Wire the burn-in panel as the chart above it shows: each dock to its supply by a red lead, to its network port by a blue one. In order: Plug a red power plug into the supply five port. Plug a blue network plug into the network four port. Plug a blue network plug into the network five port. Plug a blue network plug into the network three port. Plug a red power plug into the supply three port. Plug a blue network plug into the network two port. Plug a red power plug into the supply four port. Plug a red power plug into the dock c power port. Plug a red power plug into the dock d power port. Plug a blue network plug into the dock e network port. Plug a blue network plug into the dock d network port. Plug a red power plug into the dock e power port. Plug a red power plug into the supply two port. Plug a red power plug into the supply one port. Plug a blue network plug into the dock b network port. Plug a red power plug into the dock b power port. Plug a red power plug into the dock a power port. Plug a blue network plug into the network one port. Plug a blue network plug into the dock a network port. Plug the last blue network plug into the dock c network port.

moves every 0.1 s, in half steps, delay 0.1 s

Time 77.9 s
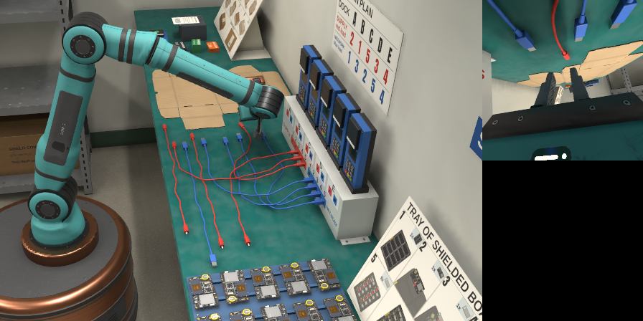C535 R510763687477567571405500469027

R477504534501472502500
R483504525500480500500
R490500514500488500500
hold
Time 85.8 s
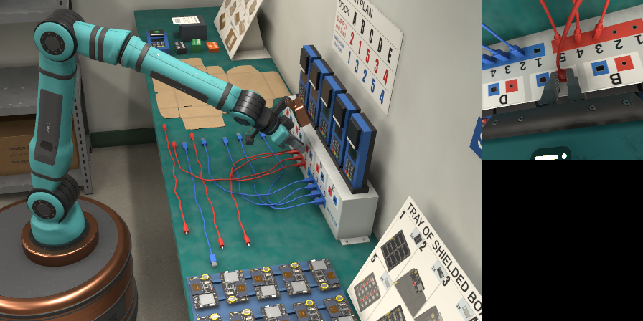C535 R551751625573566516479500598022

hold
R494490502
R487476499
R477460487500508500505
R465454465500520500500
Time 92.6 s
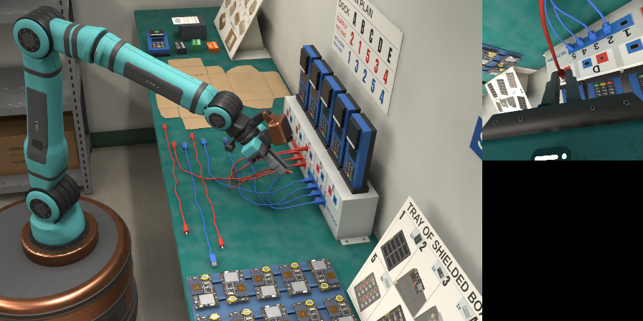C535 R535741583573567483522500597012

R551522567500456500500
R550528565500456500500
R544530552502460499500
R538532535502466499500
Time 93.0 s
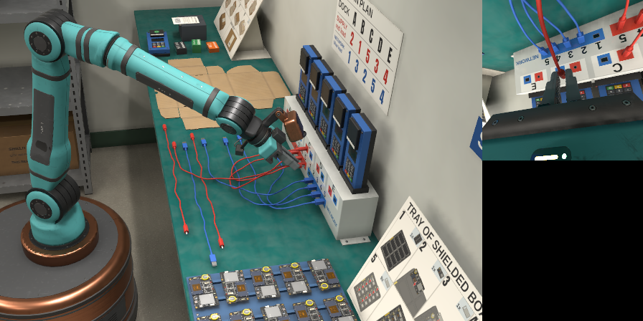C535 R544745595574567503495501600012

R528528520502474499500
R522524512502480499500
hold
hold
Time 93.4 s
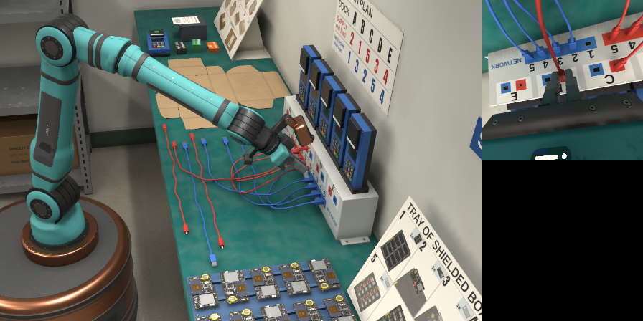C535 R550751598573566515480500598012

R498498501
hold
hold
hold
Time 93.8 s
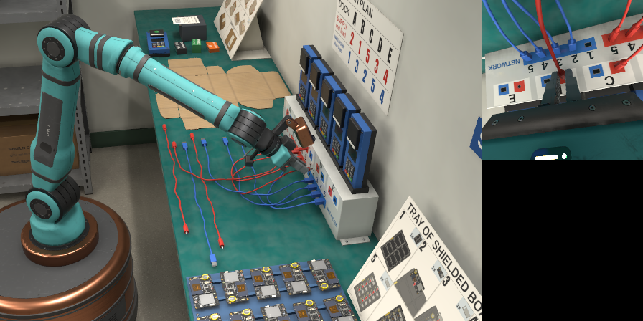C535 R550751598573566516479500598012

R504498502
R509498503
R515500505
R516498506
R519496507
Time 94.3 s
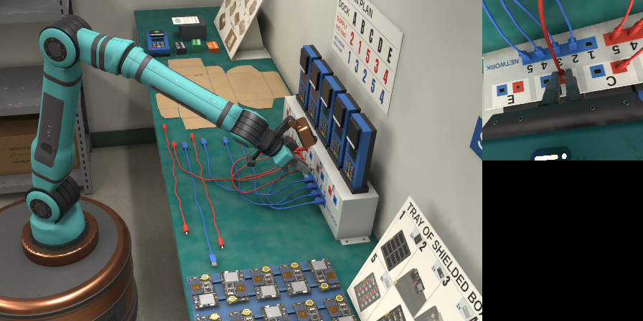C535 R552752599573566516479500598012

R519496507
R519498507
R520498506500500500500
R518498505
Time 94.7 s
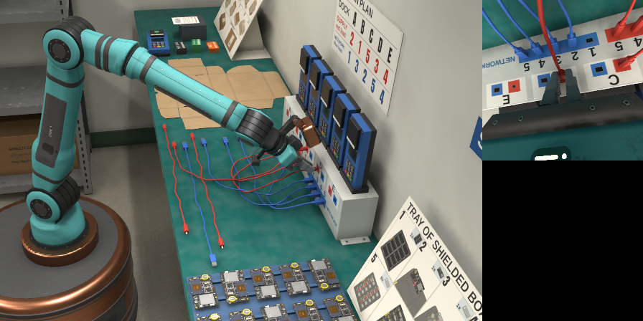C535 R555751599573566516479500598012

hold
hold
hold
hold
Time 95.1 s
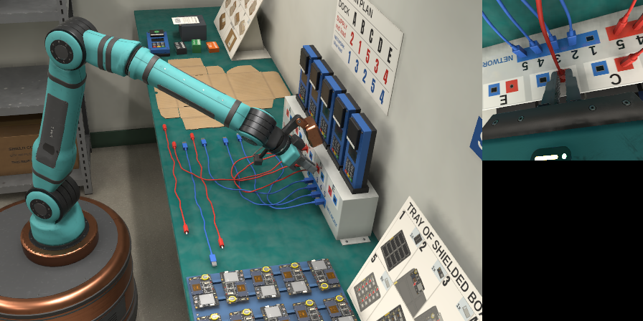C535 R556751600572567516479500598012

R504498502
R501498502
R498498501
R496498501
hold
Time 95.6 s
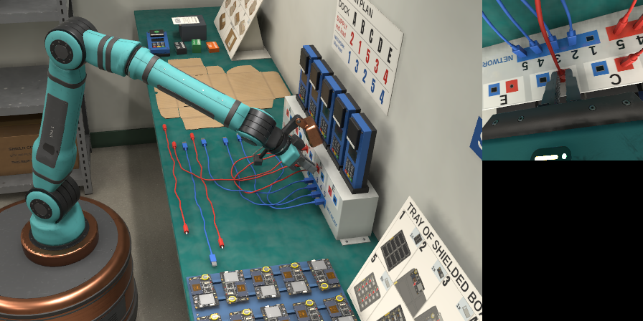C535 R556751600573567516479500598012

hold
R497498502500500500510
hold
hold
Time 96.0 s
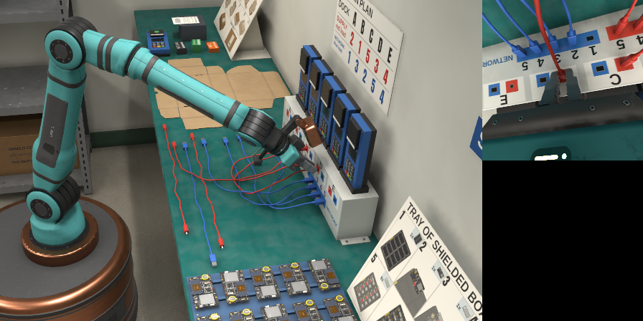C535 R556752600573566516479500598022

hold
R493488500
R484474498
R471460510500492500509
R455452530500480500500
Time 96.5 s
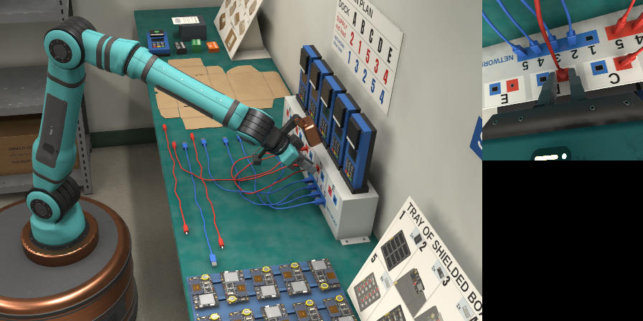C535 R555750600573566516479500598022

R445456551500468500500
R439462567500460500500
R441474577500458500500
R446482586501456502500
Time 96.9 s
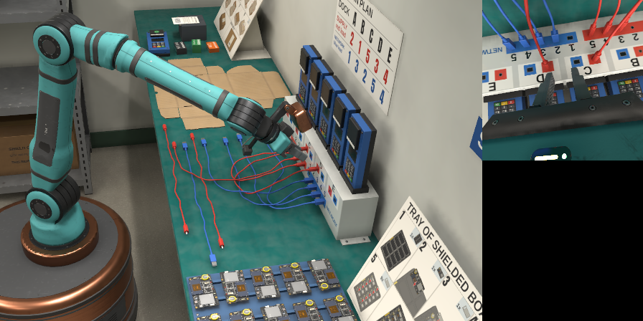C535 R546743607570566527463500593031

R455490592501454502500
R466498597501454502500
R471506601500454500500
R474508606500454500500
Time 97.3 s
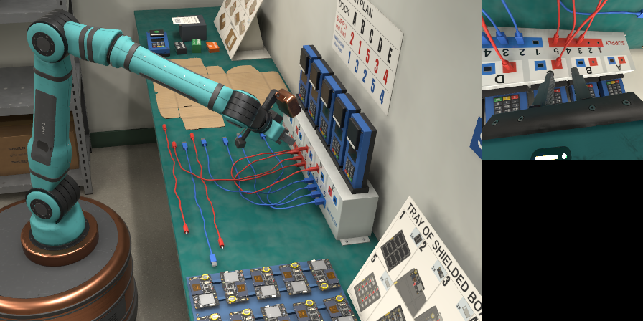C535 R538741623559567545439500579031

R474510606500454500500
R476510605501454502500
R476510605503454501500
R476510605503454501500
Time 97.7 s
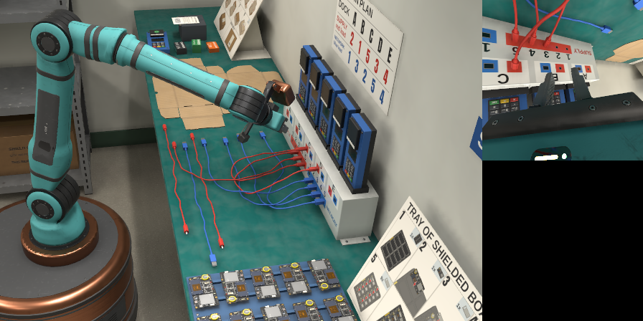C535 R534743641544567560419501559031

R474514603501456502500
R475518600500456500500
R475530593500456500500
R477544582501458502500
